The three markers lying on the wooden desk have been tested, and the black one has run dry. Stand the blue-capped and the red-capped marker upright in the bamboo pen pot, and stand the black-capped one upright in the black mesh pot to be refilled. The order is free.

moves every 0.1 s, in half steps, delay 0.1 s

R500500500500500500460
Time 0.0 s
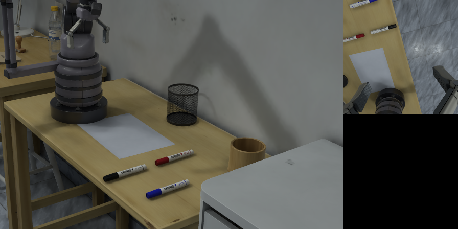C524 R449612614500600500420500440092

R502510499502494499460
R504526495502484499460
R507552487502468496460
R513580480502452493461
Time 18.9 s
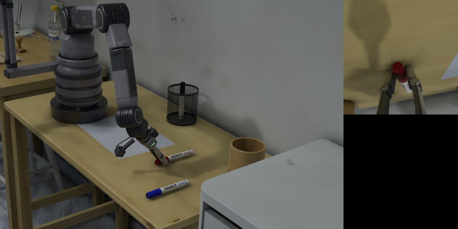C524 R499702631546582535439500579018

R531412484479478511500
R552398476465466520500
R567396466453462524500
R576398464445462524500
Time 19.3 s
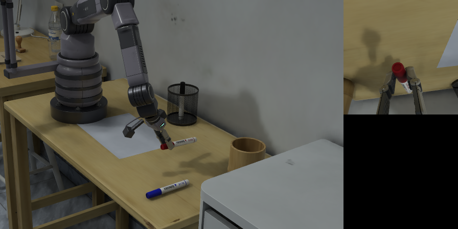C524 R505686628535589529429505570018

R580398464444464523500
R580398464443466524500
R582398462441466522500
R584400466439466522500
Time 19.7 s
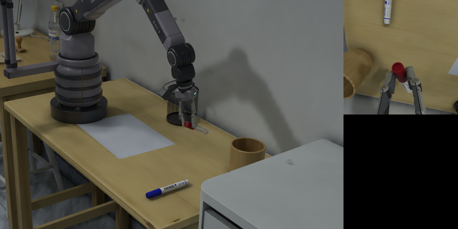C524 R521665620514599498412514545018

R584404468437468520500
R586412467436470519500
R587424466435470517500
R588448468435472517500
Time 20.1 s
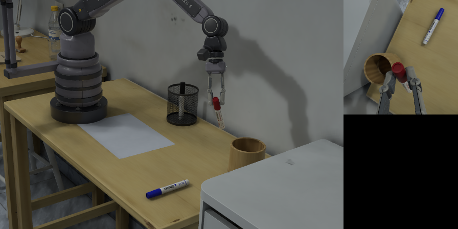C524 R538645612505590457402513516018

R588474470438472515500
R576496474447476513500
R557506482462482509500
R531510488479488506500
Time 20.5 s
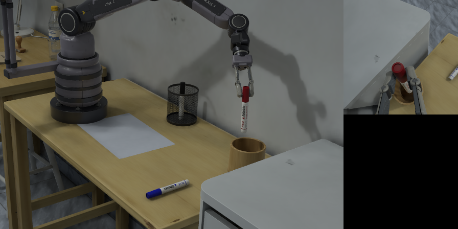C524 R556637606507566425400504494018

hold
R502502499498500501500
hold
R500502500500500500500
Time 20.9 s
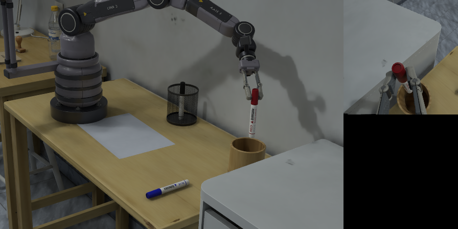C524 R560638605510558419401500488018

hold
hold
R499514496500500500507
R500532493
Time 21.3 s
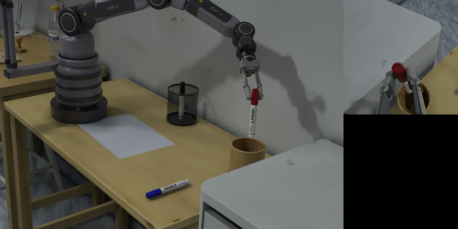C524 R560638605510558419401500488018

R500558493
R502578496
R502586499
R500578500
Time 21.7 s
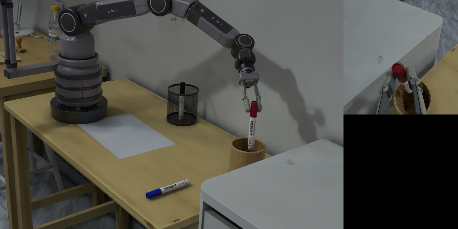C524 R560649603510558419401500488019

R500562500
R500548500
R500532500
R500522500
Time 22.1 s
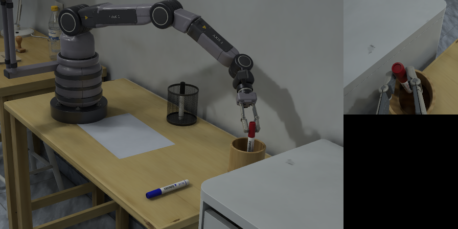C524 R560663603510558419401500488019

R500510500
R500504500
hold
hold
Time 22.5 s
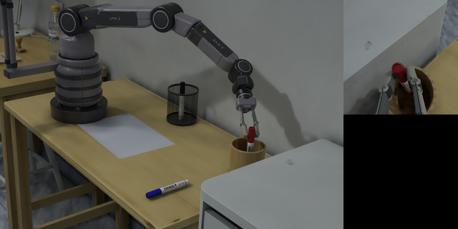C524 R560666603510558419401500488019

R500500500498500501523
hold
R500500500500500500500
R500500500
hold
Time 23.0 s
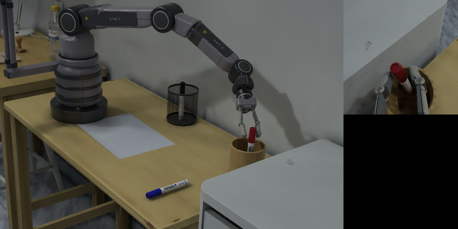C524 R560666603509558419401500488032

hold
R499496508
R497486522
R482480542507506500500
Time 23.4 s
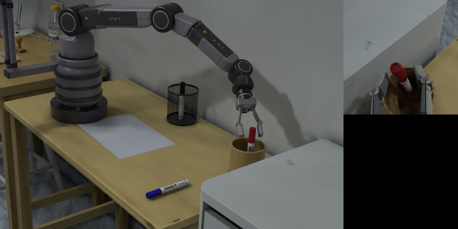C524 R560666604509558419401500488042

R453482556520520500500
R423496544533534497500
R402514510541544494500
R390528471546550490500
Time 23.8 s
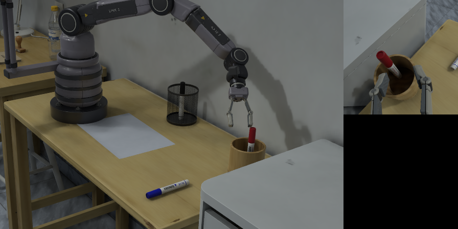C524 R551663613501568426400502501042

R387536448544550489500
R391542437543548487500
R393548436542548486500
R395548435541546481500
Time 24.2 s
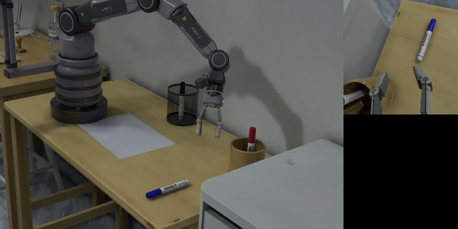C524 R529669605485587453407504536042

R394550437540546480500
R397548441536544478500
R400548445533542477500
R416538456527534479500
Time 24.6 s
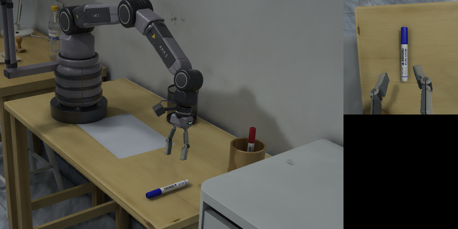C524 R507680592489598484425502566042

R440528471519524483500
R467516483511514489500
R486506491
R496502498
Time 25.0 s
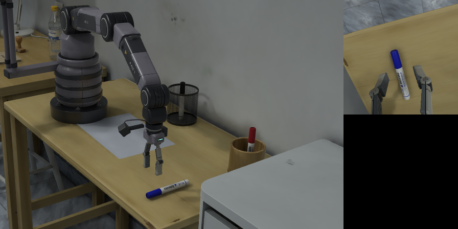C524 R493686586500600500439500579042

hold
hold
R508502497
R512512493
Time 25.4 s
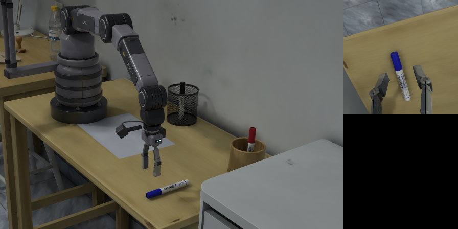C524 R493686585500600500439500579042

R514540492500502500500
R509566496
R506572498
R502560499
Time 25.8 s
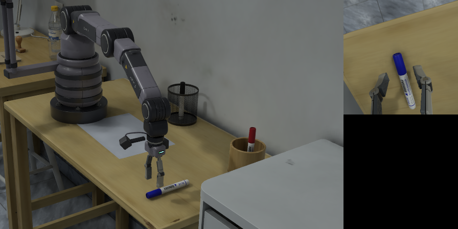C524 R495695584500600501440499580042

R502542499
R500526500
R500512500
hold
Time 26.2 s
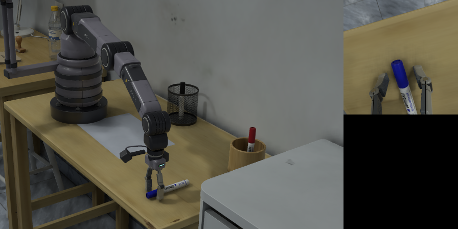C524 R495703584500600500440500580042

hold
R500500500500500500460
R500500500500500500460
R500500500500500500460
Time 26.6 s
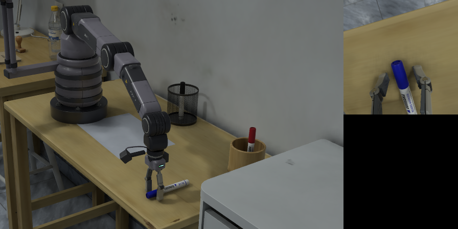C524 R495703584500600500440500580041

hold
hold
hold
hold
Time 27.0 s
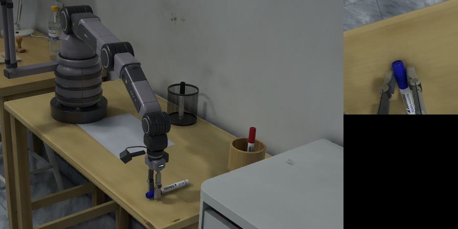C524 R495703584500600500440500580018

hold
R500496500
R500480500
R503458500498498501500
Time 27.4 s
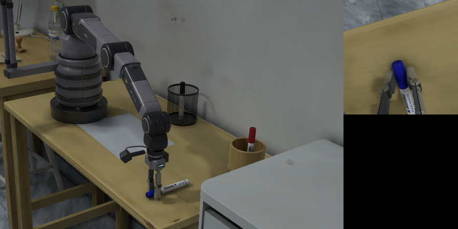C524 R495703584500600500440500580018

R517428502487490510500
R535406506477482520500
R553398513466474528500
R563404517456468531500
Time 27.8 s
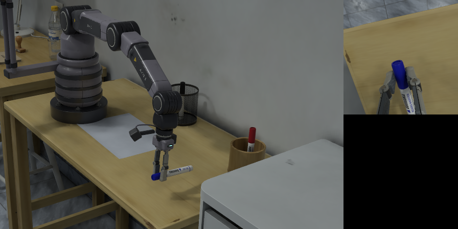C524 R500687585491599489433502574018

R573408523449466532500
R575410526446468529500
R576410530445466524500
R576410533447462523500
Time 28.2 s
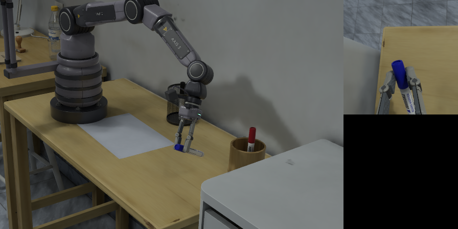C524 R515668589478585452416509554018

R576412537447460520500
R576414540447460520500
R576418543448460517500
R577426544447460516500
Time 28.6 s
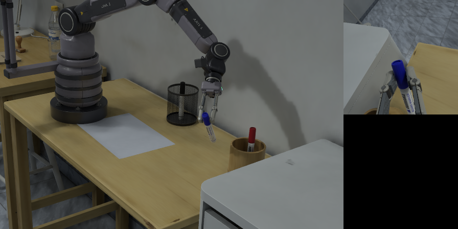C524 R531650597486557419403509524018

R580442545446460511500
R584458547446458509500
R582478545448458504500
R577494542453460501500
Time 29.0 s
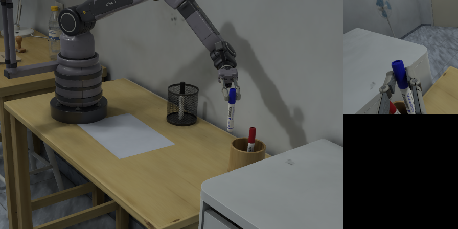C524 R548639606509523403400504492018

R559504531467470500500
R537506519479480499500
R517504509489488499500
R505502504
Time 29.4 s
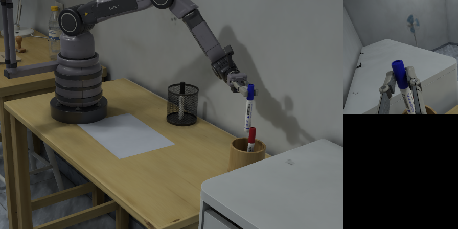C524 R558640612528502404404501472018

hold
hold
hold
R500514500498500501507
R500534500
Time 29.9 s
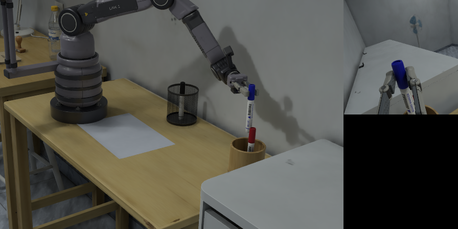C524 R559640612529501404404501471018

R502560499
R502578499
R500582500
R500576500
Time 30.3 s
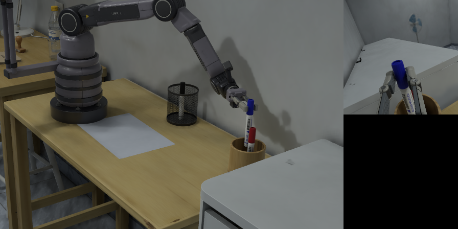C524 R559653612529500404404500471018

R500562500
R500550500
R500534500
R500522500
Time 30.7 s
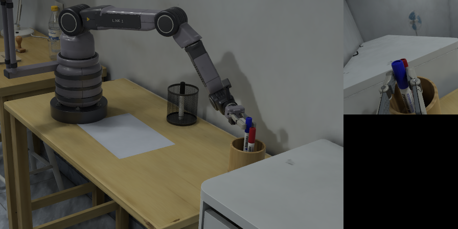C524 R559665612529500404404500471018

R500510500
hold
hold
R500500500500500500524
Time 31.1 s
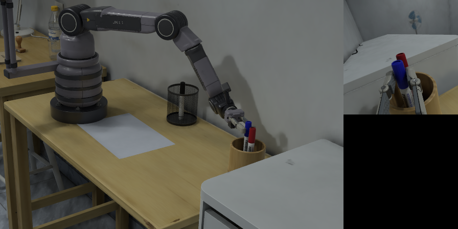C524 R559667612529500404404500471018

hold
hold
hold
hold
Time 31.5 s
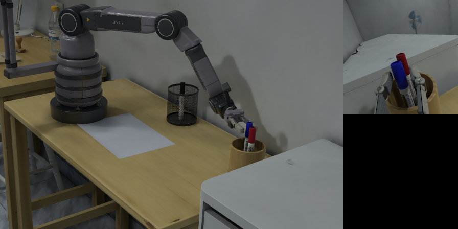C524 R559667612529500404404500471033

hold
R500498503
R495490516
R487476533
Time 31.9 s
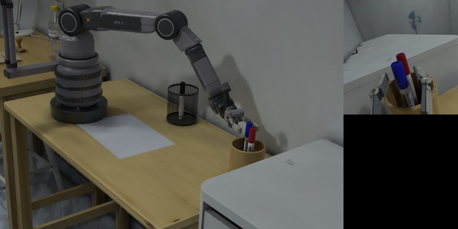C524 R559667612529500404404500471042

R470450553
R454428565
R445418567
R445420560
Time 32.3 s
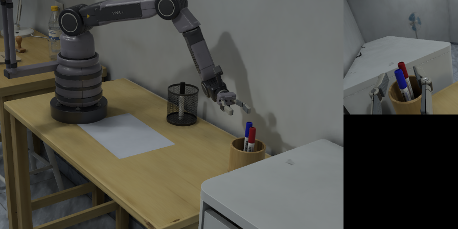C524 R552656624529500404404500471042

R457436546
R472458529500502500500
R487480515
hold
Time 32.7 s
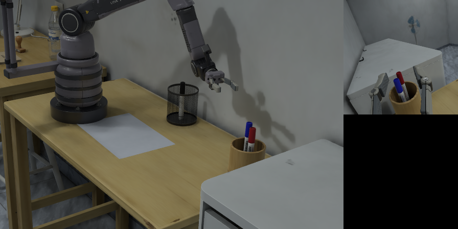C524 R544644632529501404404500471042

hold
hold
hold
hold
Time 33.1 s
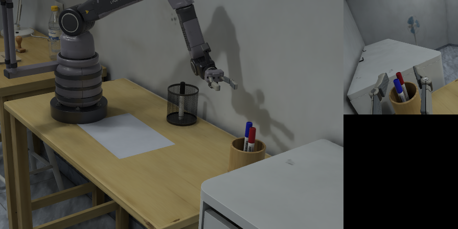C524 R544644633529501404404500471042

hold
hold
hold
hold
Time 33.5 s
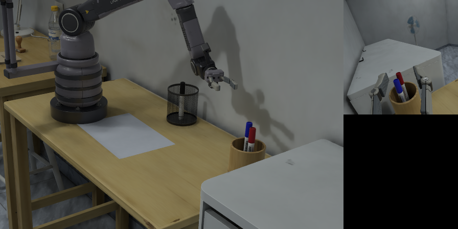C524 R544644633529500404404500471042

done
